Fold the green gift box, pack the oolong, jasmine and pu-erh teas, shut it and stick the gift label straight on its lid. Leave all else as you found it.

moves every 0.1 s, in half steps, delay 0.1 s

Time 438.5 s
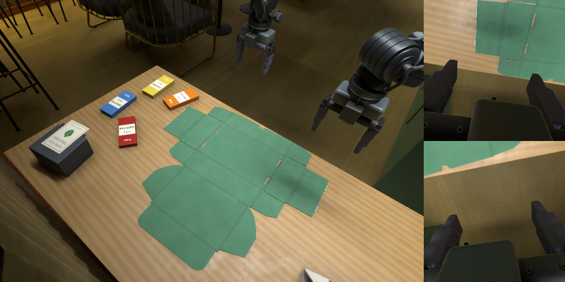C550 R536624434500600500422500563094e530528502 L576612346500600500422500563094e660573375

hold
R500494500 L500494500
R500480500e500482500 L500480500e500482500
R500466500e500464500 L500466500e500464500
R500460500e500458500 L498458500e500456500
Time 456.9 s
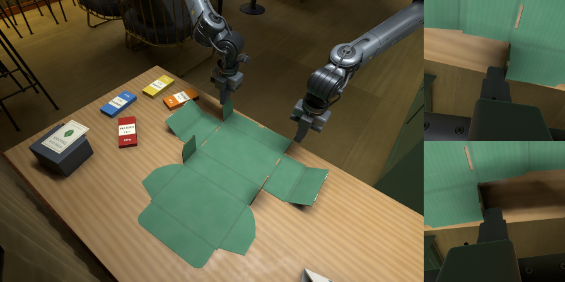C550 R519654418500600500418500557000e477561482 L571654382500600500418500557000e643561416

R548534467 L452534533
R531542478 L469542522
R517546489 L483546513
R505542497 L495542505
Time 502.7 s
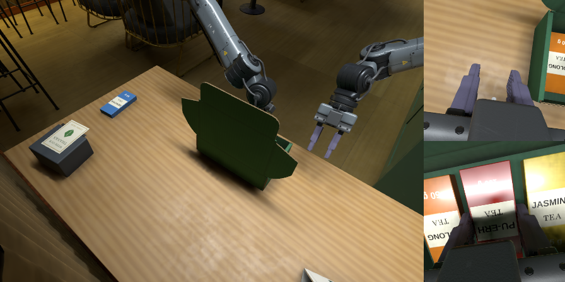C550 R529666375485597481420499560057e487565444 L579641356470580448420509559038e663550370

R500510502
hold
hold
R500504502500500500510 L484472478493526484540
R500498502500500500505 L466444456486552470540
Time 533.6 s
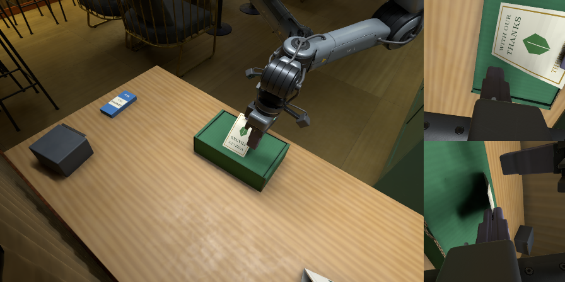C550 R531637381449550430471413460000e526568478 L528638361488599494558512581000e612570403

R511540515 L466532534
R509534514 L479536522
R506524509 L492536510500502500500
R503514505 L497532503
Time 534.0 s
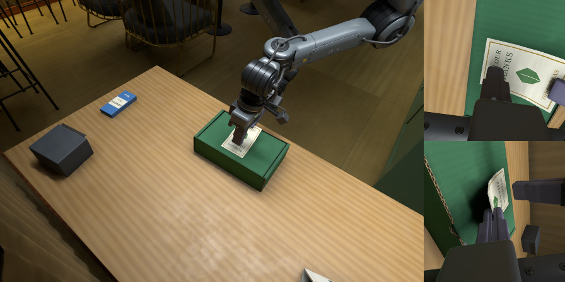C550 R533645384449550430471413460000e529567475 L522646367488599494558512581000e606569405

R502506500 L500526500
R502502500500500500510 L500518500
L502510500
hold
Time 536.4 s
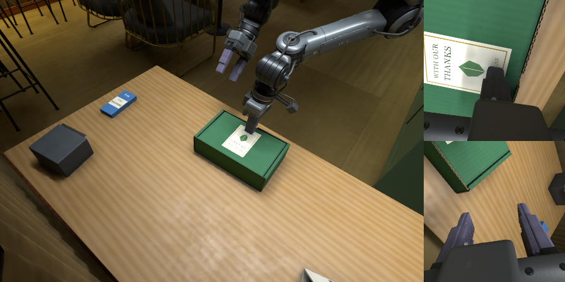C550 R514626421458571443433434467060e502551516 L534651384488599494558512581000e618567414

hold
hold
L513470495498496502540
L532436486495492505540
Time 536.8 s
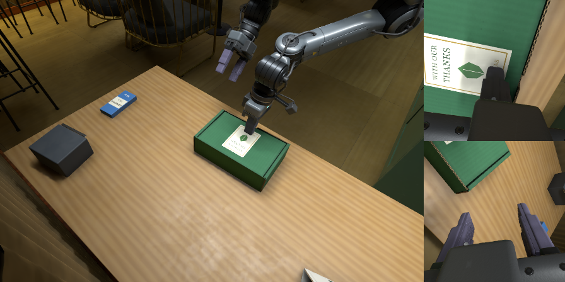C550 R514626421458570443433433467060e503551516 L534650384488599494558512581000e620567413

L558434478492488509540
L576448469488484510540e588476511
L585454467485480511540e591466524
L588454464485478513527
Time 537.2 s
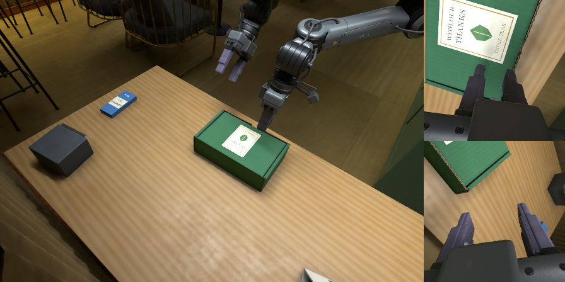C550 R514626421458570443433433467060e503551516 L548637378483597485548522585041e639563414

L588454464483480513500
L581458466485482511500
L549474480491488506500
hold
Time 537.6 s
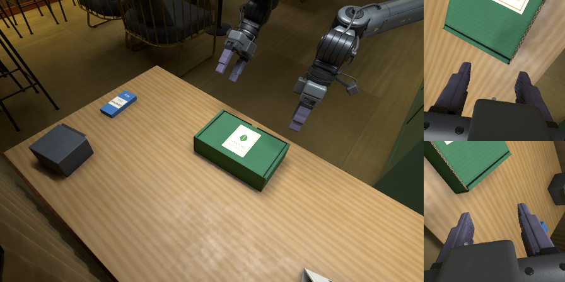C550 R515626421458570443433434467060e503551516 L566627371477593472533534588061e656553418

L498500500
hold
hold
hold
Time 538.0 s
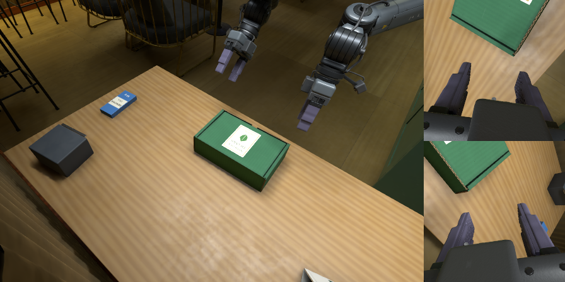C550 R514626421458570443433433467060e503551516 L566627370477593471532535588061e656553418

hold
hold
hold
hold
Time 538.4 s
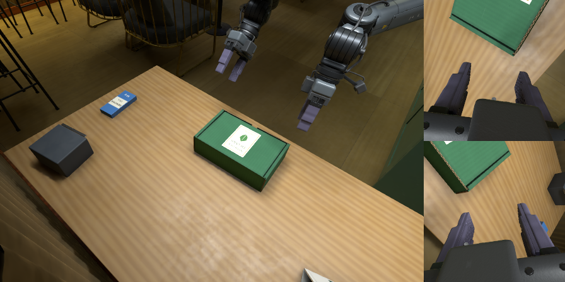C550 R514626421458570443433433467060e503551516 L566627371477593471532535588061e656553418

hold
hold
hold
hold
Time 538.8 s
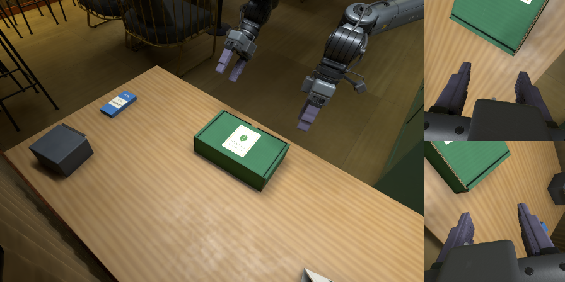C550 R514626421458570443433433467060e503551516 L566627371477593471532535588061e656553418

done
